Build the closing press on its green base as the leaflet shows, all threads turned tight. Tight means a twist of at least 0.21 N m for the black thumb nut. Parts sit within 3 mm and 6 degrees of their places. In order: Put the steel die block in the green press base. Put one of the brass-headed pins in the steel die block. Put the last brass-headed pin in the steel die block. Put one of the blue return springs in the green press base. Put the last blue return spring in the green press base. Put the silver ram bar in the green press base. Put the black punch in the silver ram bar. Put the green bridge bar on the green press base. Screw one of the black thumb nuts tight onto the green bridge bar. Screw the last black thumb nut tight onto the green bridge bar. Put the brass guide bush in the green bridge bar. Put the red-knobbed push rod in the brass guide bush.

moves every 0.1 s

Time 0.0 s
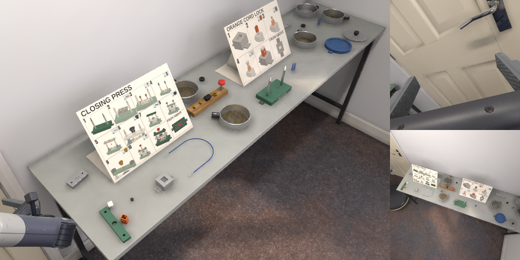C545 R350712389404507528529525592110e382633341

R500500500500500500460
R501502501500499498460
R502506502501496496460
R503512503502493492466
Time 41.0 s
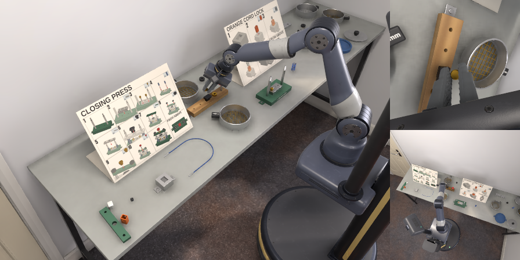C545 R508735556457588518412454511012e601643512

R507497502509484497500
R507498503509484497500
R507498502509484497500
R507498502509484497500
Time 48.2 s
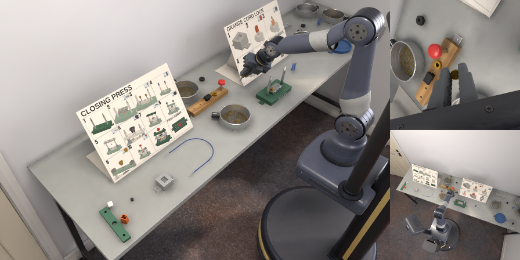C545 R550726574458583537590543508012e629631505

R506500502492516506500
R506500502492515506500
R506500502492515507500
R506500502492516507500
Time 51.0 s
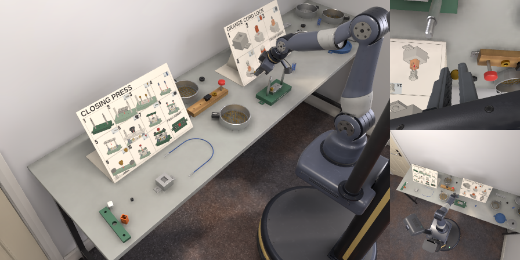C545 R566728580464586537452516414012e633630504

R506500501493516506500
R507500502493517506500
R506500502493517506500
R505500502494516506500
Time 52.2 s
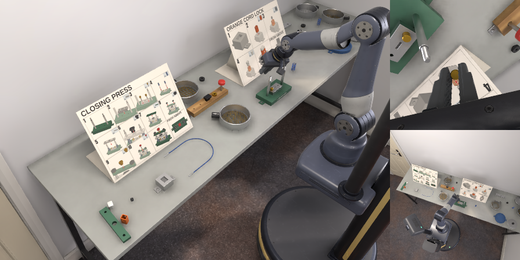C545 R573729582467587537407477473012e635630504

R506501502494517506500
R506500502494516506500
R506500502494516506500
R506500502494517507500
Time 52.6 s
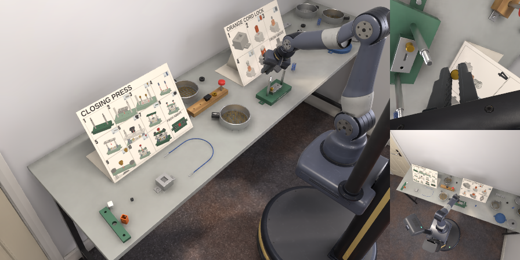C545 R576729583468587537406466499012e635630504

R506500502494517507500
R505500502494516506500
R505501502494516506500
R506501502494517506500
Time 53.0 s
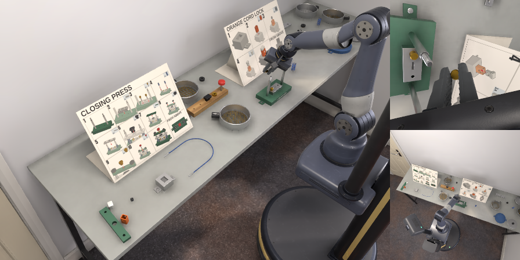C545 R578729584469587537413458526012e636630504

R506500502494517506500
R506500501494516506500
R506500502494517506500
R506500502494517506500
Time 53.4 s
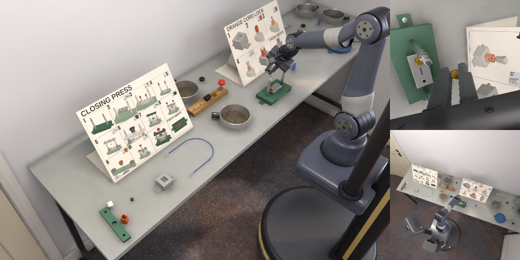C545 R581730585470588537427454551012e636630504

R505500502495517506500
R505500502495517506500
R506500502495516506500
R506500502495516506500
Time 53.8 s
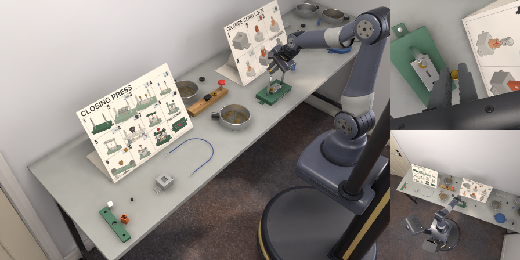C545 R583730586471588537447453571012e637630504

R506501502494517507500
R506501502494517507500
R506500502495517506500
R505500501495517506500
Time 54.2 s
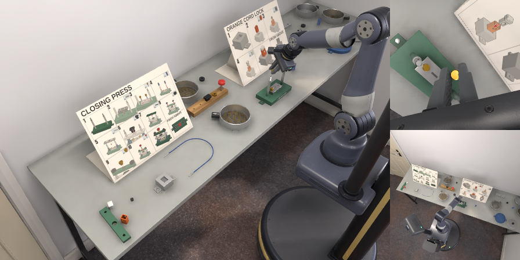C545 R585730586472589537472456585012e637630504

R505500501495517506500
R505500502495517506500
R506500502495517506500
R506500502495516506500
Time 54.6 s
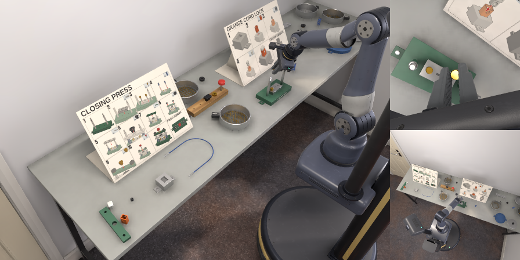C545 R587730587473589537499461592012e637630504

R506500502495517506500
R505500502495517506500
R505500502495517506500
R506500502495517506500
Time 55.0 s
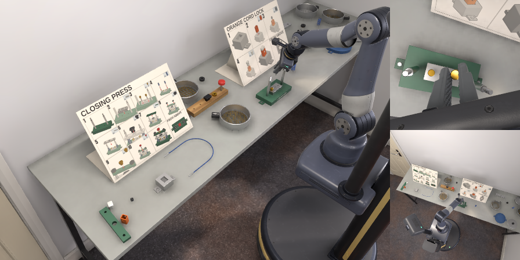C545 R590731588474589537527470591012e638630505

R506501502495516506500
R505501502496516506500
R503500501498510504500
hold
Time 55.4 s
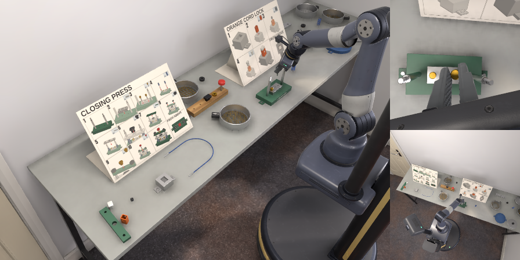C545 R591731589475589537545477586012e638630505

hold
hold
R503500501498507503500
R505500502496515505500
R506500502495517506500
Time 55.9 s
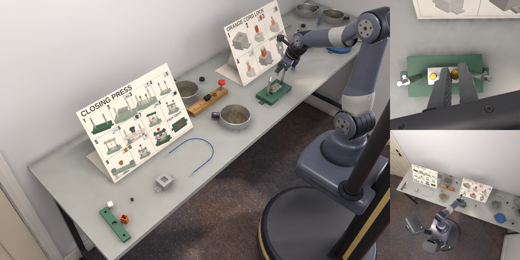C545 R592731589475589537555481581012e638630505

R505500502495517506500
R506501502495517506500
R506503502495517506500
R506511501496517506500
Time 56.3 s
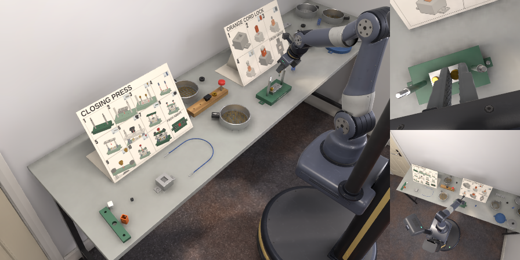C545 R595732590476590537575493565012e638630505

R505519501497515506500
R503521501498510504500
R501520501
R500514500500501500500
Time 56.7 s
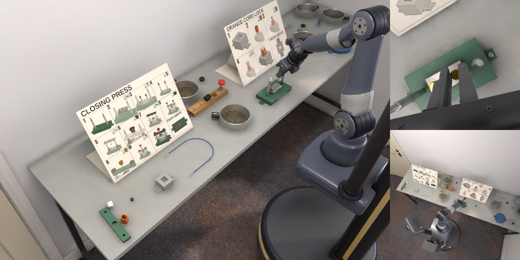C545 R596740591477590537585500553012e636631511

R501507500
R501502499
hold
hold
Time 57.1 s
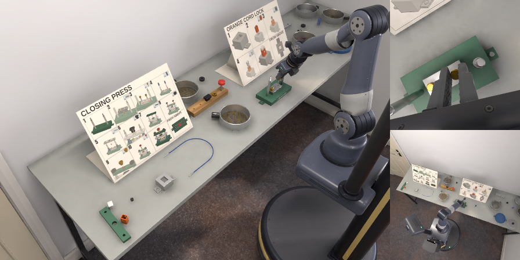C545 R596742590477590537585500553012e635632512

hold
R500502501
R500504501499500501500
R500505500
R500505500500500500500
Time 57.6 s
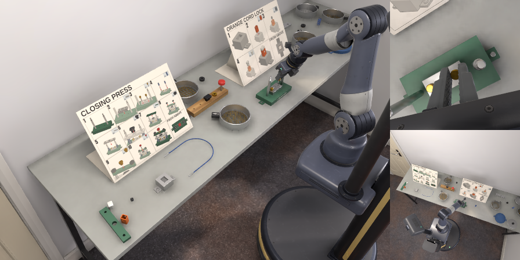C545 R596744591476590537585501553012e635632513

R500505500
R501504499
hold
hold
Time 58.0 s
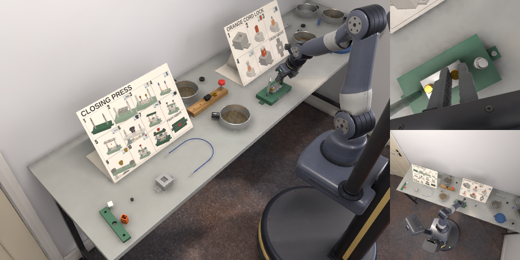C545 R596746590477590537585501553012e634632514

hold
R500504500
R501507500
R501507500
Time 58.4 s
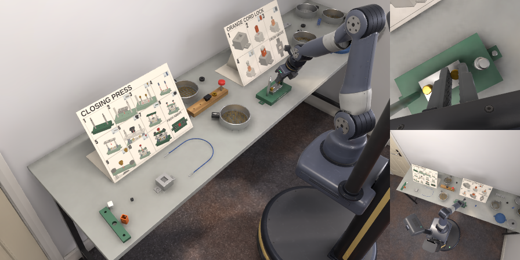C545 R596748591477590537585501553012e634633516

R501505500
R500505500
R500505500
R500505500
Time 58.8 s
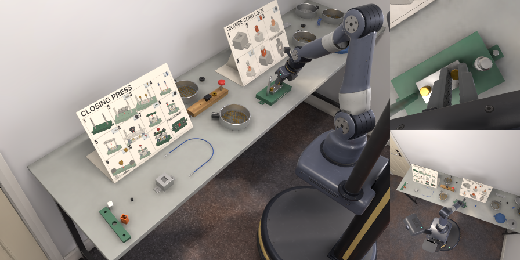C545 R596750591477590537585500553012e633634517

R501505500
R501504500
hold
hold
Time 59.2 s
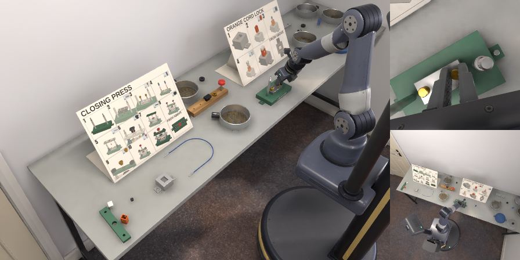C545 R596751591476590537585501553012e633634518

R500500500500500500510
R500498500500500500506
R501490500
R503482497
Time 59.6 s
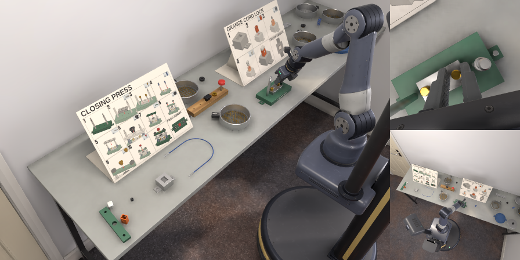C545 R596748591476590537585501553018e633633517

R513477489
R524476483500500500526
R534481490
R541488501499501500500
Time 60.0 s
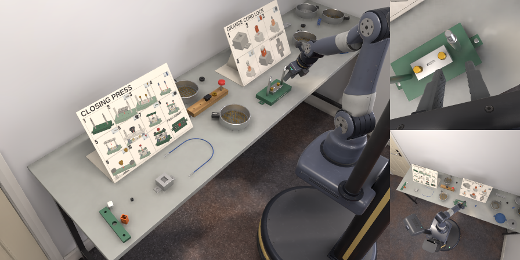C545 R608739586476590537585501553035e640630505

R543495515
R539498525500501499500
R532499535500502499500
R523499542
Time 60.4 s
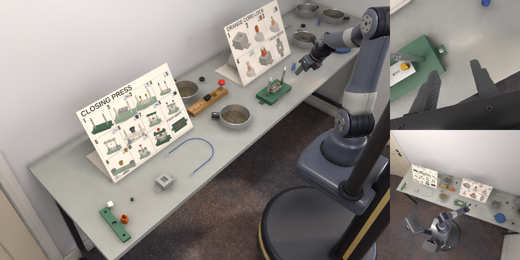C545 R623738598477590537586501551044e643631509

R514499546
R506499548500502499500
R501500548
R497501547500501500500
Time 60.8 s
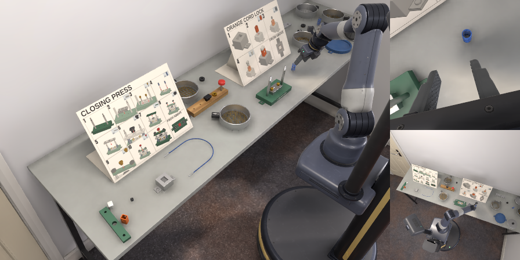C545 R626738619478590537587501549044e643636526

R496505545500501500500
R497510541
R498514526
R499514511
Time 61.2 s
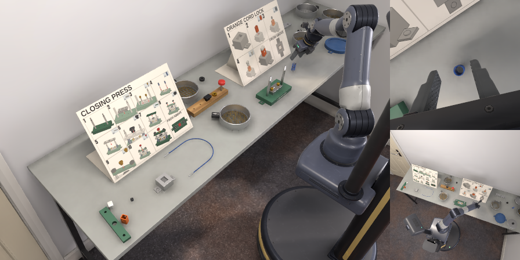C545 R625743633479591537587501549044e642643540

R499509503
R500505500
hold
hold
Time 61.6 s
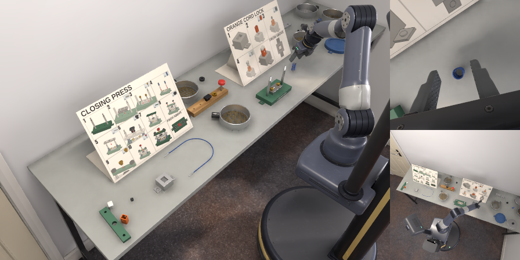C545 R625745634479590537587500549044e642645542

hold
hold
hold
R500499499
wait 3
R501505498
R502510496
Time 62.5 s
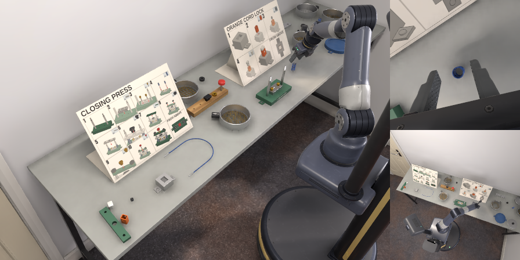C545 R625747633479590537587500549044e642645542

R502513497500501500500
R501514498
R500514499
R500512499
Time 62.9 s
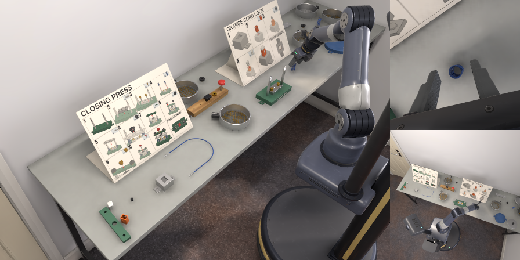C545 R625753633479590537588501548044e642646544

R500507500
hold
hold
hold
R500499499500500500496
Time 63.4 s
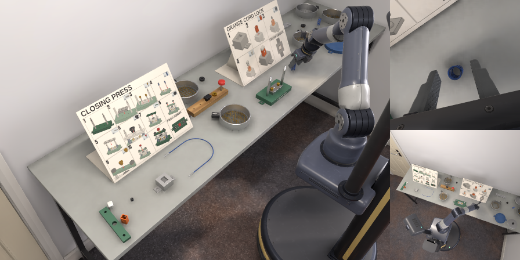C545 R625754633479590537588500548044e642647545

hold
R500499499500500500496
hold
R501500499500500500496
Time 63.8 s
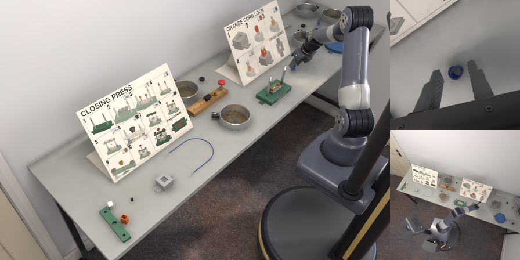C545 R625754633479590537588500548033e642647545

hold
R500499500500500500496
hold
R500499499500500500496
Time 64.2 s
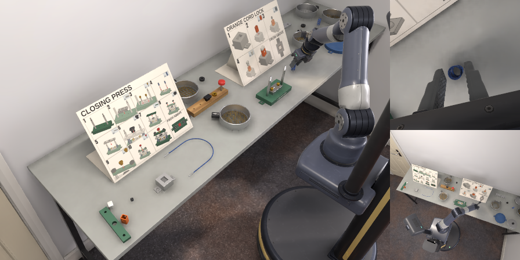C545 R625754633479590537588500548025e642647545

hold
R500500499500500500496
R500500500
R500500500500500500496
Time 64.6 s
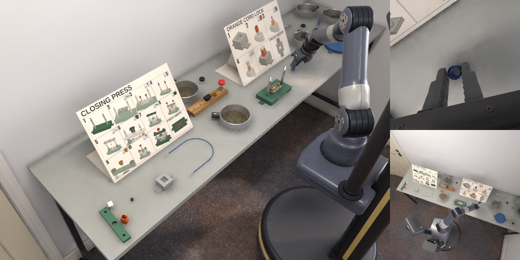C545 R625754633479591537588501548019e642647545

hold
hold
hold
R500493499500500500496
R500483499
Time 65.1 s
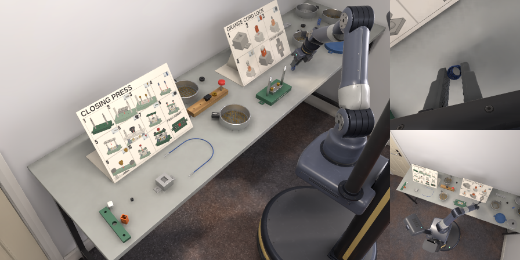C545 R625752633479591537588501548019e642647545

R498471495
R495461488500499500500
R491457479
R486461471500499500500
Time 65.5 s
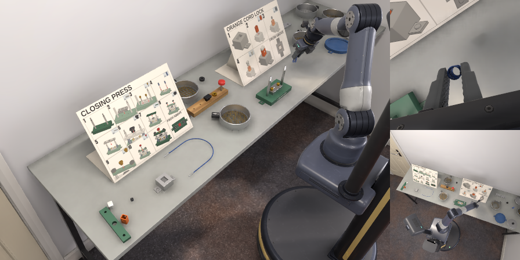C545 R622736626479590537587500549019e642640534

R482465464
R480470460500499500500
R480472459500498500500
R480473459
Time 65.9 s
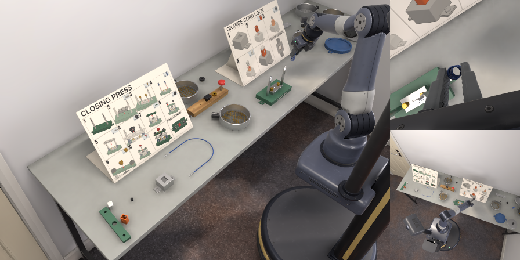C545 R613722609478590537586500550019e641632515

R479475459499499501500
R479478459499498501500
R483487465
R488501477
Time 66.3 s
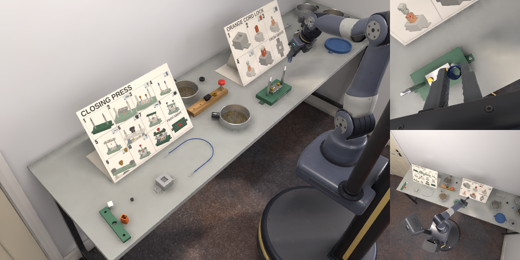C545 R605715593477590537585501552019e643629498

R494508489
R498508497
hold
R500501500
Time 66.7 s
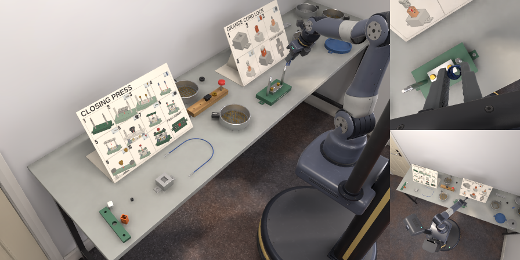C545 R604718591477590536585501552019e643629498

hold
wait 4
R500501501
hold
hold
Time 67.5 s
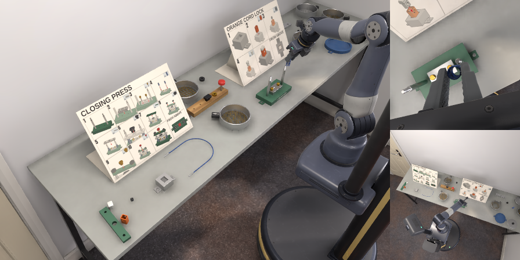C545 R604718592477590536585501552019e643629498

hold
R498501506
R496502511
R496503510
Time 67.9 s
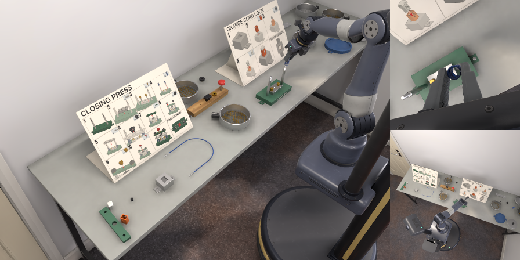C545 R602719595477590536585501552019e642629501

R498504504
R500504501501500500500
R500505500
R500509500
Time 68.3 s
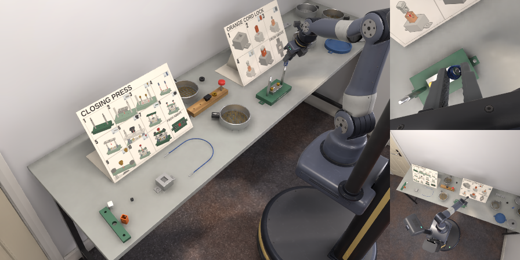C545 R602721595477590537585500552019e641629503

R500513500
R500512500
R500508500
R501507499
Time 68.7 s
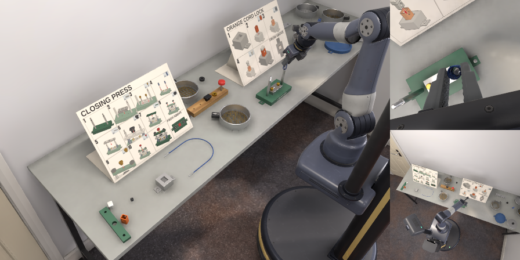C545 R602726596477590537585501552019e640630505

R501509499
R500516500
R500523500
R500527500
